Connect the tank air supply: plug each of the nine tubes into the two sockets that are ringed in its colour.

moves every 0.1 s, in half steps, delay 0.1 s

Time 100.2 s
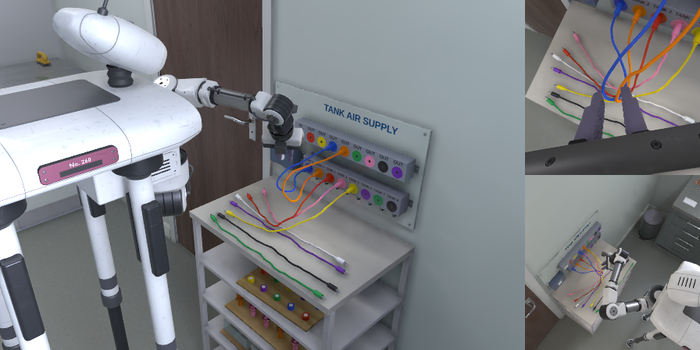C528 R515665576509586550599500483022e429615587

R441570537500462500500
R444572539500462500500
R445570541500462500500e475522503
R445568541500462500500e473522502
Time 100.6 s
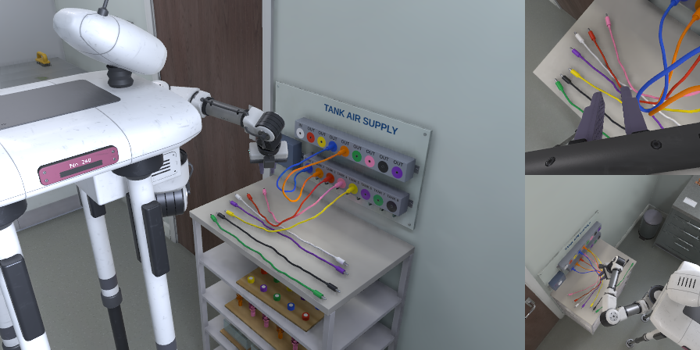C528 R502679584495586551599499511022e422620588

R445570541500462500500e477526503
R446570540500464500500
R446570540502464501500
R446568540502462501500
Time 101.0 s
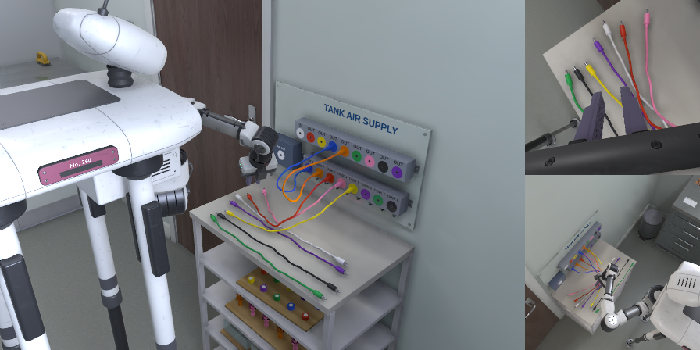C528 R490694592481586547593500538022e416626589

R447568538500462500500
R449566535500466500500e483532501
R455560531500470500500
R463554527500474500500
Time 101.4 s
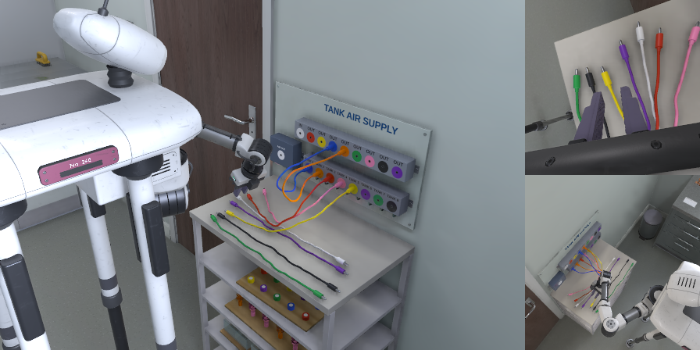C528 R479709600469586541579500561022e412634590

R469550521500480500500
R479544515500488500500
R486538512
R491530507
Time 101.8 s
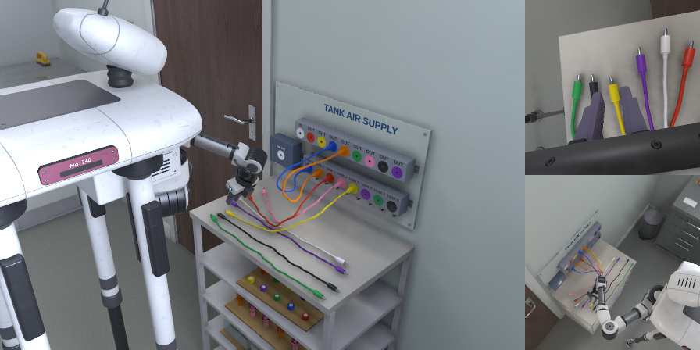C528 R472720605463586536569500572022e409640590

R496522502500500500500e506506501
R500512500
hold
hold
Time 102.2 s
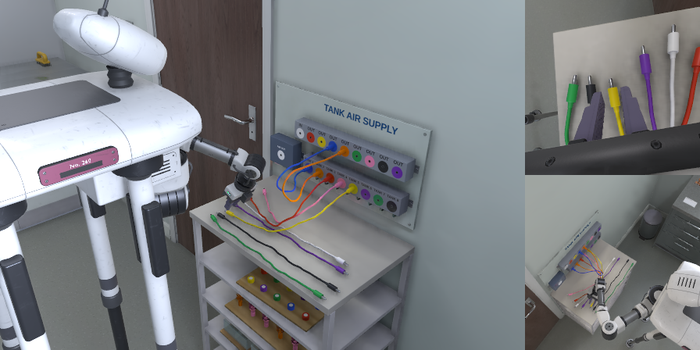C528 R471725606462586535569500573022e409642591

R501514498500500500497
R502526497
R500530496
R501526498
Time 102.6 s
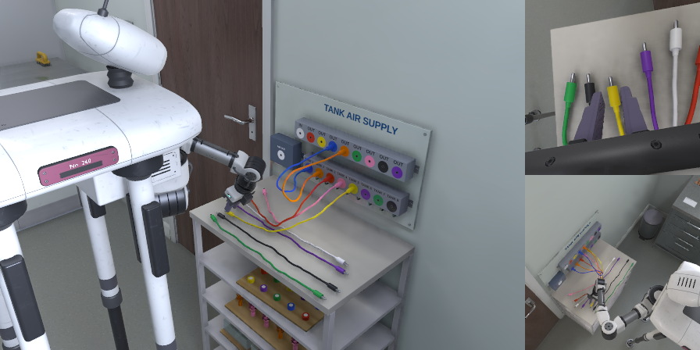C528 R471728605462586535569500573019e410645591

R500520500498502499500
R500514500
hold
R500502500
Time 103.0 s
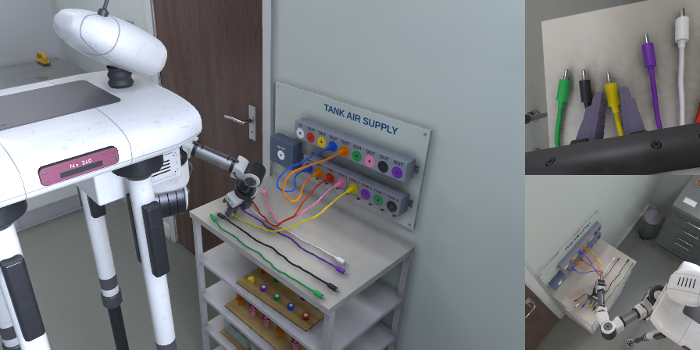C528 R471732605463586535569500572019e410647592

hold
hold
R500500500500500500481
hold
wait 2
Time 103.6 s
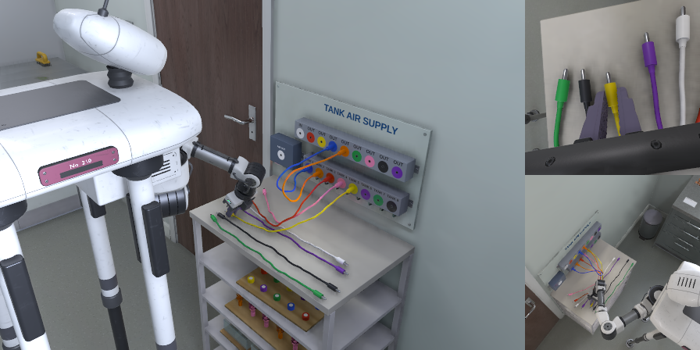C528 R471732605463586535569500572013e410647592

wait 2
R504490498
R510472492
R519452484501502498500e512470500
R528434477500506500500
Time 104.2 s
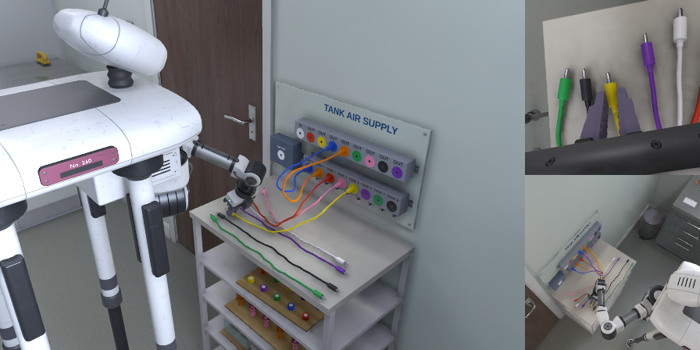C528 R472730604463586535569500572013e410646592

R535418472500514500500
R542408469500520500500
R543404467500524500500e522444495
R543404467499528502500e523444493
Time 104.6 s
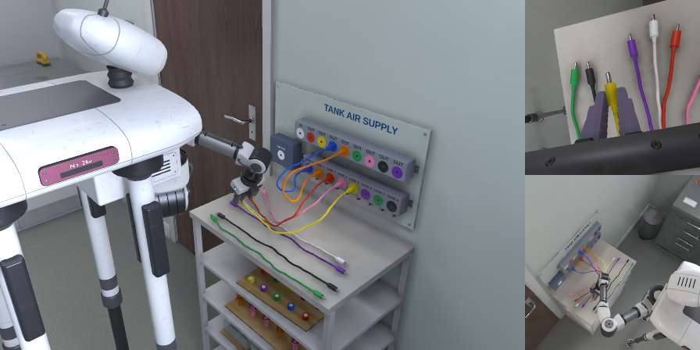C528 R481711598468586539577499564013e414634591

R543404467499532502500e518446490
R543406467500534500500e514450488
R543406467500536500500
R542406469500536500500
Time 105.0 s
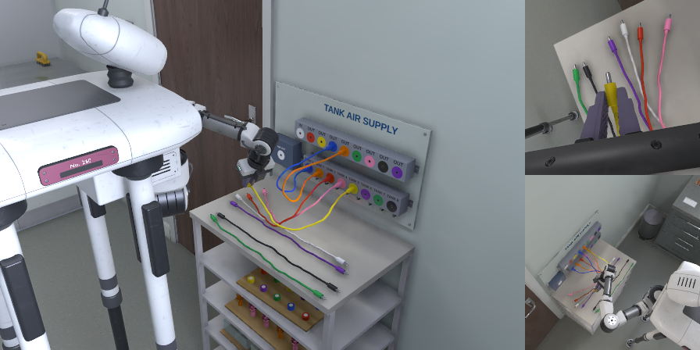C528 R490690591478586546590500544013e417623589

R541410471500538500500
R539416474500538500500e506468487
R542422481502538501500e509472489
R549430492500538500500e513482494
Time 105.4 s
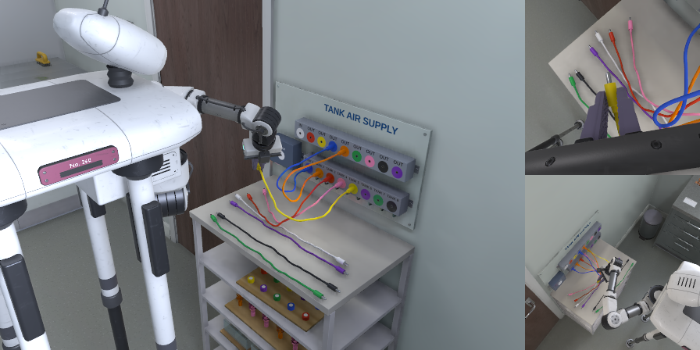C528 R498671585491586550599500517013e419617586

R557442506500538500500
R563458519500538500500
R564474529500538500500
R562486537501538498500
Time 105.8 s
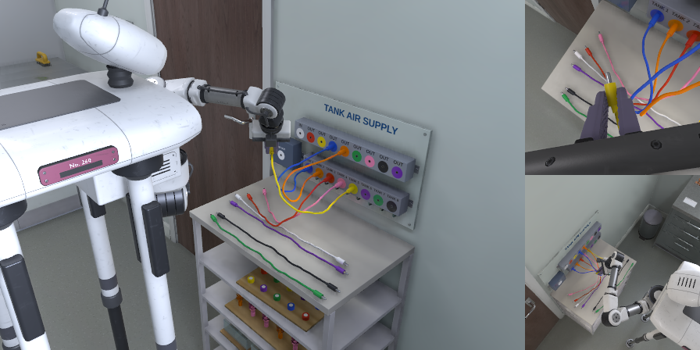C528 R509661586503586551600500492013e422616587

R559494542501538498500e510520511
R558498544501538498500e508522510
R556500543502538501500e509526512
R554502542502538501500e511530513
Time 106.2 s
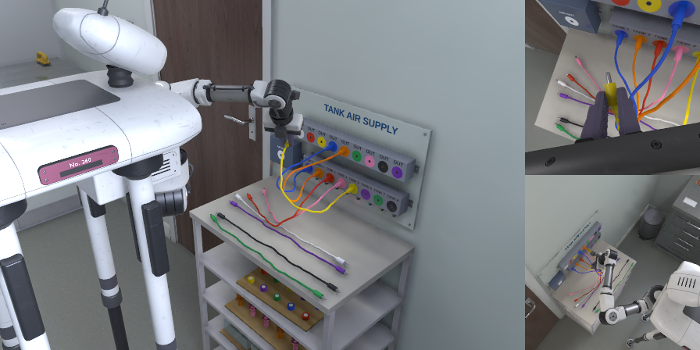C528 R522659595518586548594500465013e425620589

R551504543500538500500e509530512
R550508542500540500500e509534512
R547514538501538498500e512534512
R544522536501532498500e512534512
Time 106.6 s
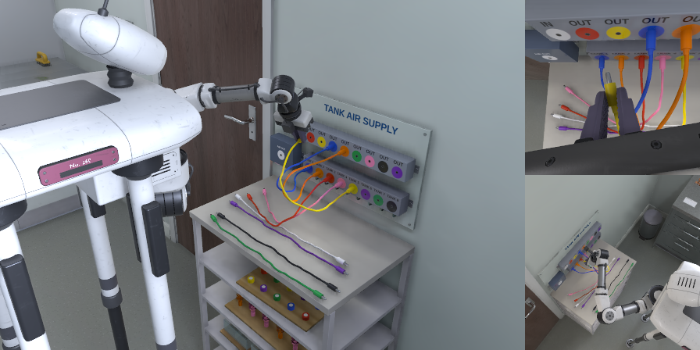C528 R533660604530586541580500440013e427627592

R537528532500524500500
R528530524500516500500
R518530516
R512524512
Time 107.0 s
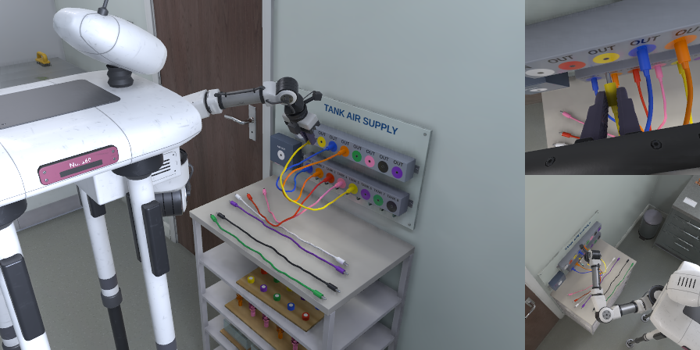C528 R541666611538586534567500426013e431635594

R508516507
hold
hold
hold
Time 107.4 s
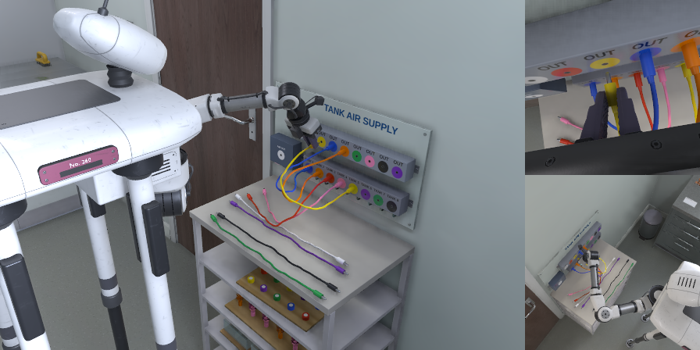C528 R543669612538586534567500426013e432636595

hold
hold
R503498507499502502500
R507498511497504505500
R512500512
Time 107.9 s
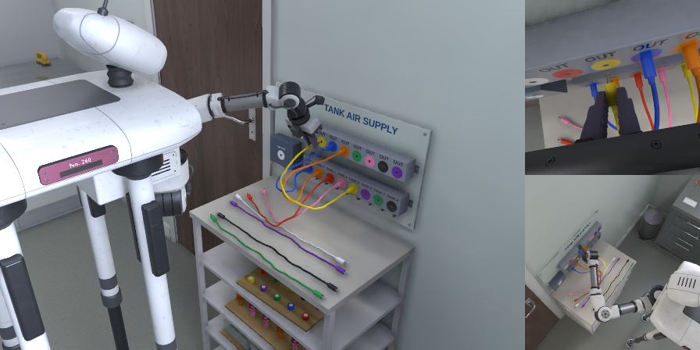C528 R543669613537587533566500425013e433636595

R512500512
R512500512501500498500
R513500513
R517500515502500497500e510496499
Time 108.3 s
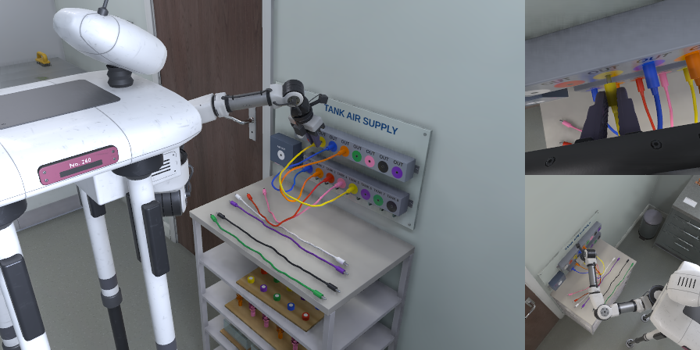C528 R546669615537587532566500425013e436636595

R519500519503500495500
R519500519
R521500520505500496500
R517500518506500494500
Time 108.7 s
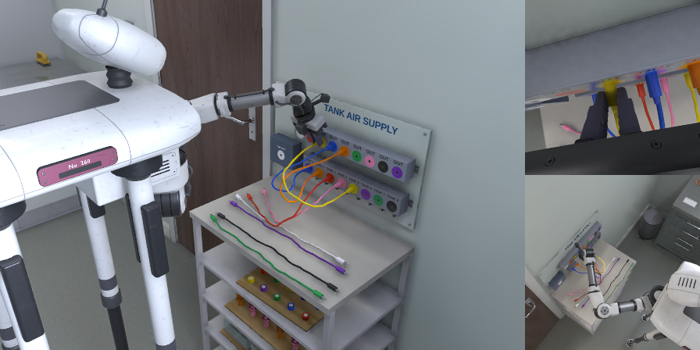C528 R547669617537587532566500425013e437636595

R519500519
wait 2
R513500513503500495500
R508500507502500497500
R502500504501500498500
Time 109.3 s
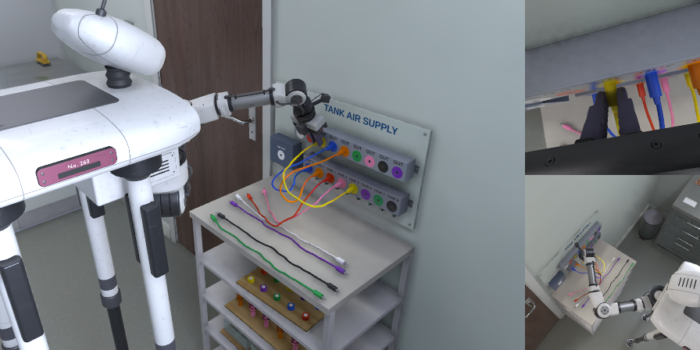C528 R547669617537587532566500425013e438636595

R498498499500500500500
R497498498
hold
hold
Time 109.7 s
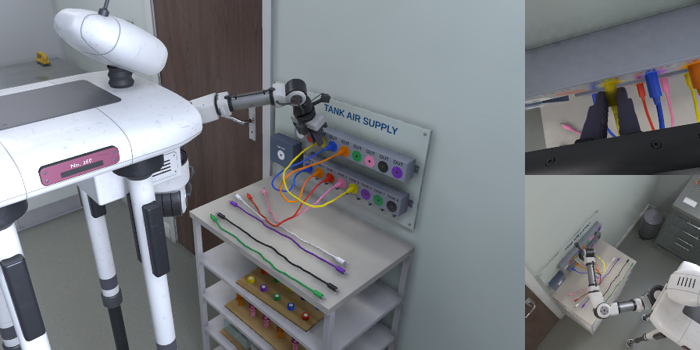C528 R547669617537587532566500425013e437636595

R498498499499500502510
R497498498499500502509
hold
hold
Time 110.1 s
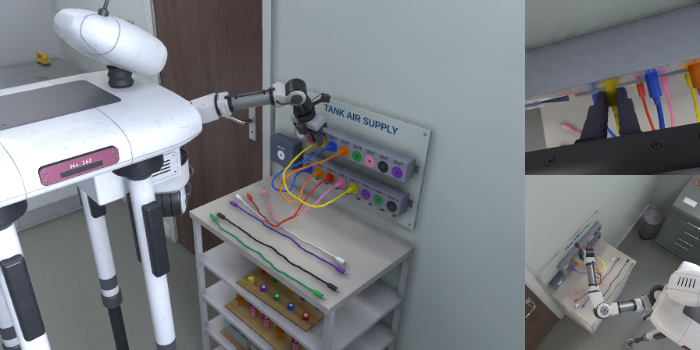C528 R547669617537587532566500425016e437636595

hold
R500500500
R498492496
R488476488
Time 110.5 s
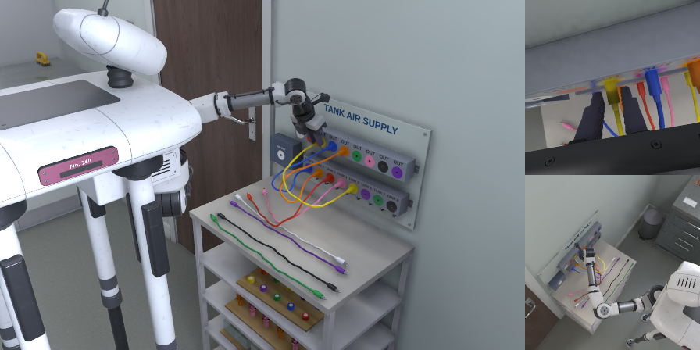C528 R547668616536587532566500425022e437636595

R477460472500506500500e478474494
R467454450500514500500
R459460429499524502500
R457480413499532502500
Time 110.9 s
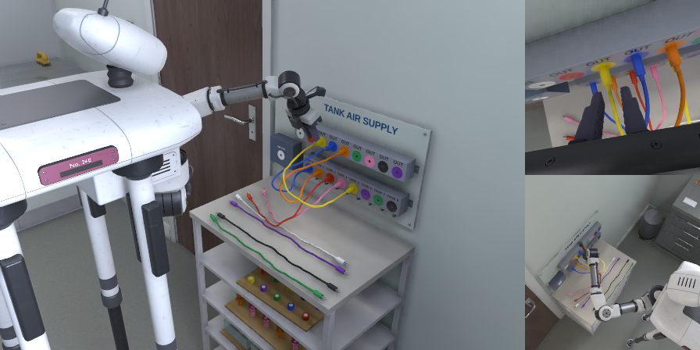C528 R541660608539587530560501420022e433632594

R462500405498536503500e454514498
R469518400498538503500e465520500
R481536400498540503500e482528503
R494552405498540503500e496538507
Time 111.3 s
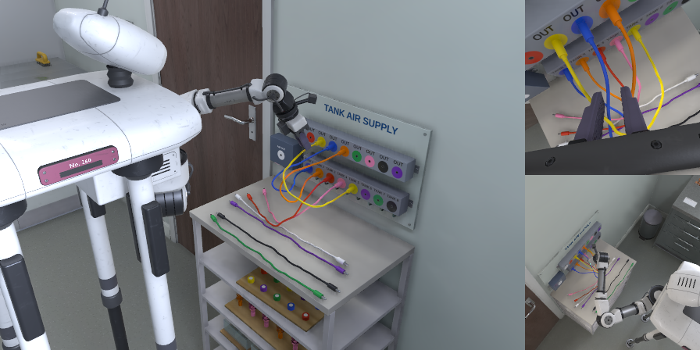C528 R534661588543588519538501407022e424634593

R505564410498540503500e507540509
R512570414499540502500e518544509
R516570419499538502500e523540509
R517572421499538502500
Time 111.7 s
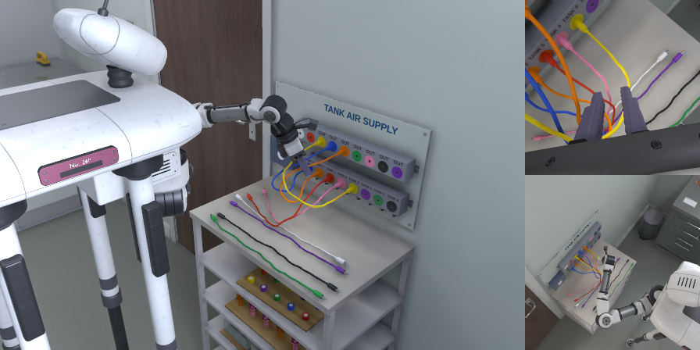C528 R535674569545589505509501400022e425642595

R515572420500540504500
R515572420501540503500
R516572419501538503500
R515572420499538502500e547534500
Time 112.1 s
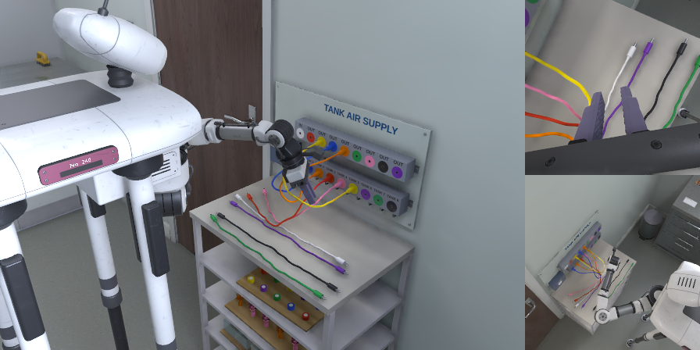C528 R539691550543590491478501403022e434653597

R515572420501538503500
R515572420501538503500
R517572421501538503500
R517572426501538503500
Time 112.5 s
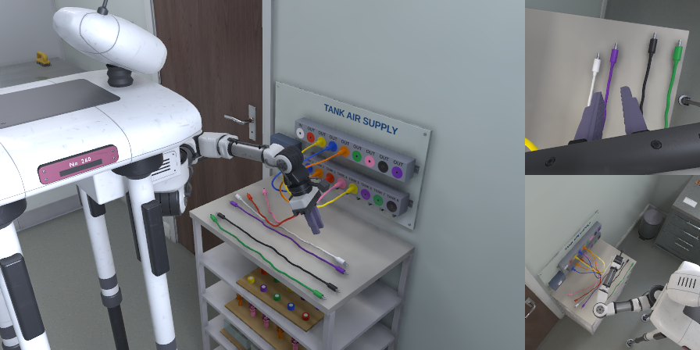C528 R542707533537591480451500413022e446661596

R520568435502536501500e557532490
R529564448500532500500e557528487
R538556472500528500500
R544544496501524503500
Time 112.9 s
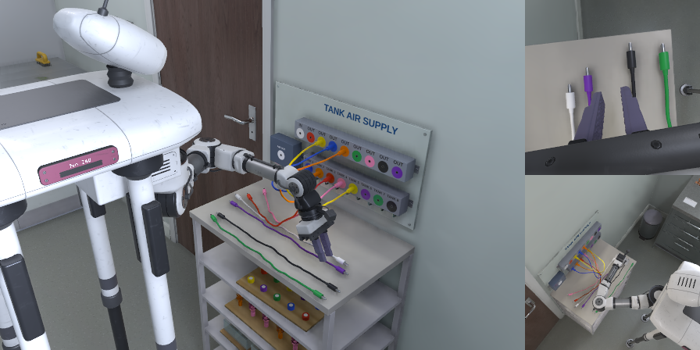C528 R548720522530591472431500427022e458668593

R543528514502516501500
R538516523500508500500
R529508525
R523504521
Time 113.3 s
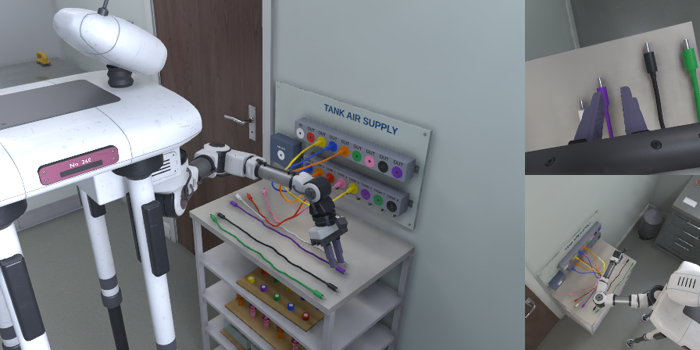C528 R556725526527591470426500433022e463670592

R515502514
hold
hold
hold
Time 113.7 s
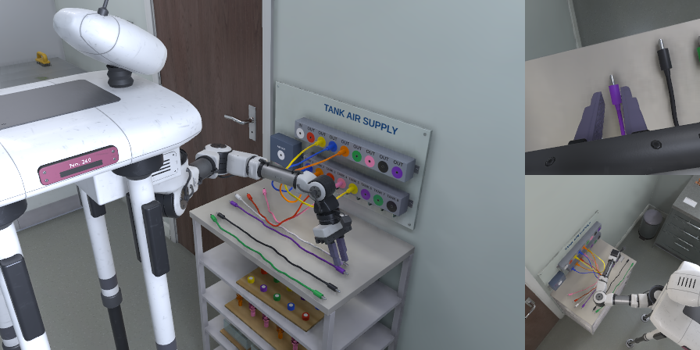C528 R558725528527591470426500433022e464670591

R497512501500502500500
R497524501e498508499
R498530499e495508501
R498526499
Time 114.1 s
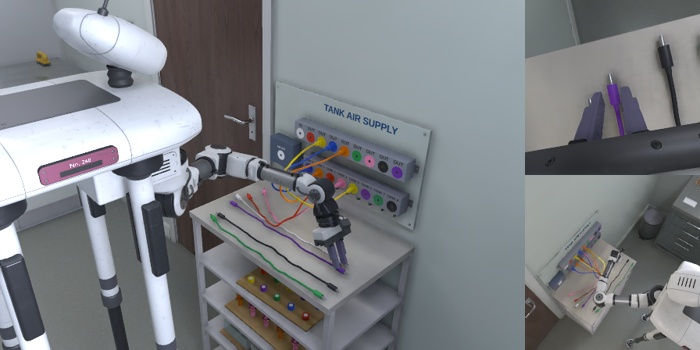C528 R558729528527591470425500433022e464671591

R498520499
R500514500
hold
hold
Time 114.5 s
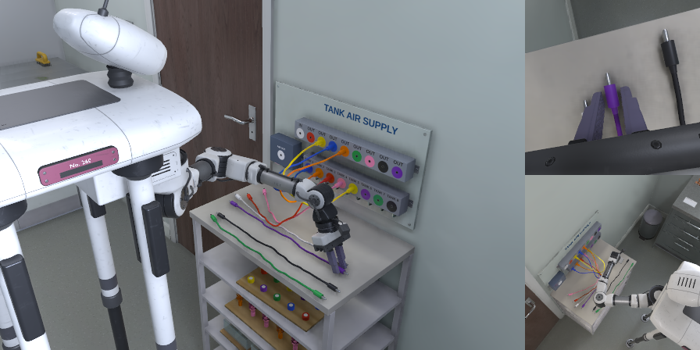C528 R557732528527591470425500434022e464673591

hold
R500500500501500498478
hold
hold
hold
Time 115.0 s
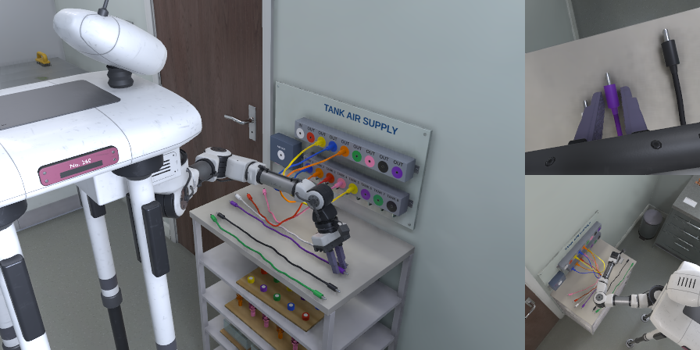C528 R557732528528591470425501433022e463673591

hold
hold
hold
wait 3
R500490500
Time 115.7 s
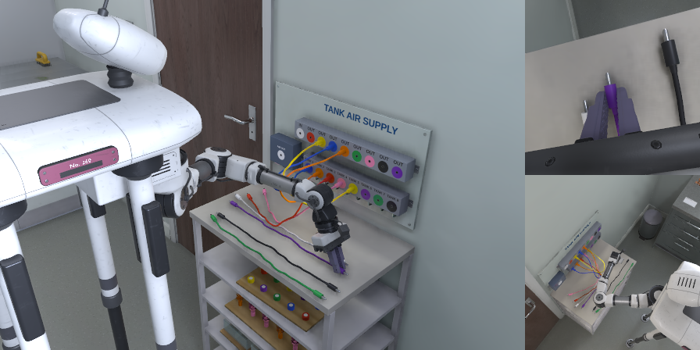C528 R557732528528591470425501434013e463673591

R500470500
R498450499500494500500
R496436495500484500500e499468506
R494436494500472500500e495462509
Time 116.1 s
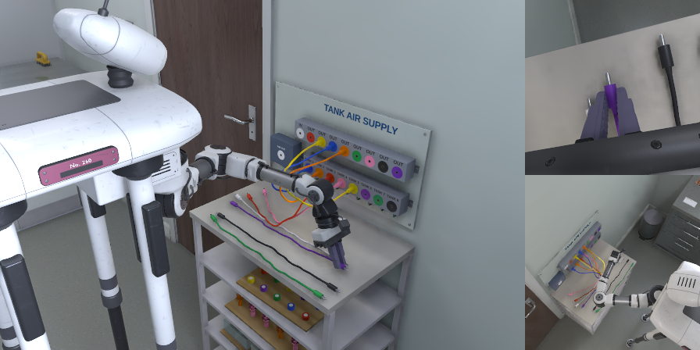C528 R557725528528591471427501431013e463669592

R494444494500466500500e500468504
R495452492497464501500e500470504
R495454492498462499500e503470502
R497452493500462500500
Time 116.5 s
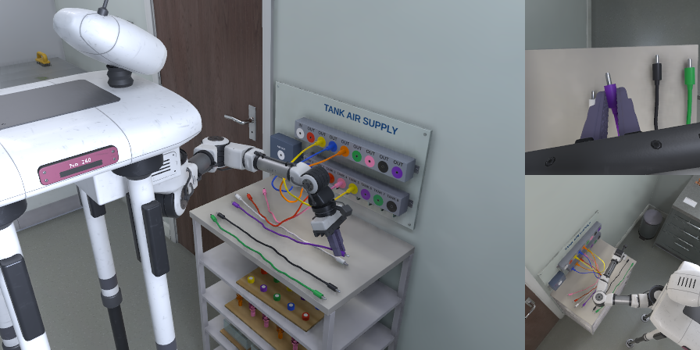C528 R556713527535591478447500415013e463662593

R496452495500462500500
R498452503500462500500
R501454514500462500500
R505462526500462500500
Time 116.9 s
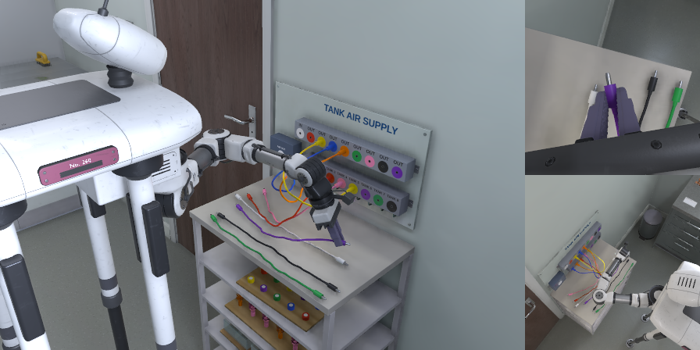C528 R555703527539591489472501404013e465656593

R509472536500462500500e500476500
R511486544500462500500e496482502
R512496549500462500500e497488501
R515506553500462500500e496496502
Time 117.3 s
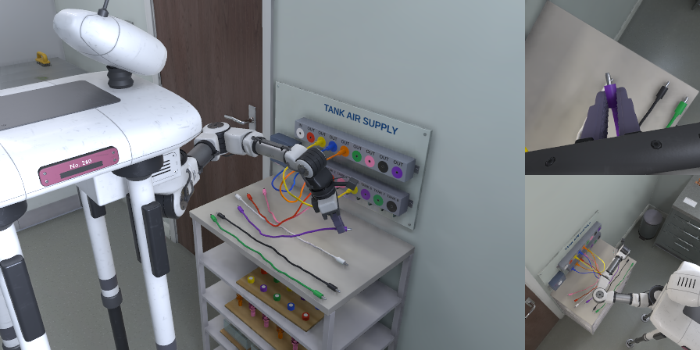C528 R557698535541591501500501400013e465652593

R515512556500462500500e500500500
R517512557500462500500e503500499
R516514559500462500500e503500499
R518514562500462500500e505504499
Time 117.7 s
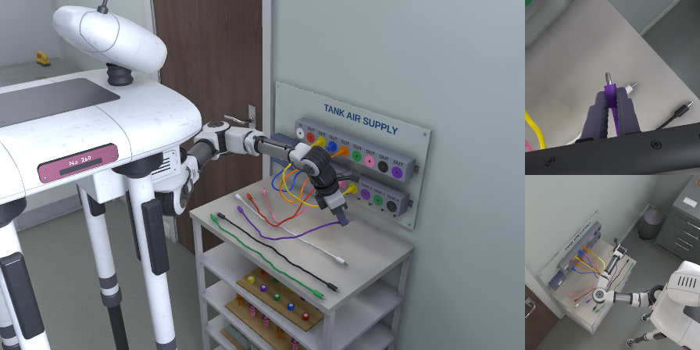C528 R560700545539591510525500403013e465652593

R521514566500462500500e505502499
R525510567500464500500e515500495
R529506569500466500500e518502494
R533500565500468500500e518498494
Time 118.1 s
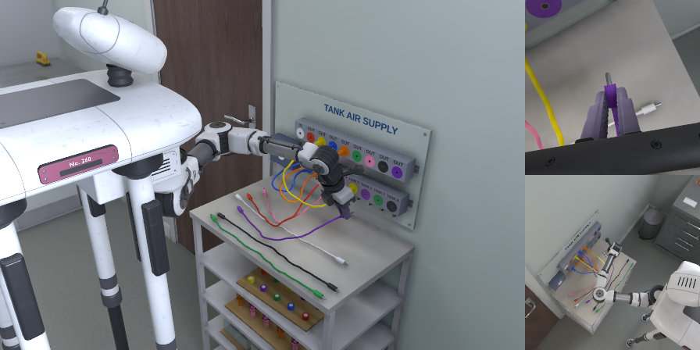C528 R565703560534592522553500415013e467653592

R534494556500474500500e524492491
R534486544501484498500
R530482535501492498500
R524484526500496500500
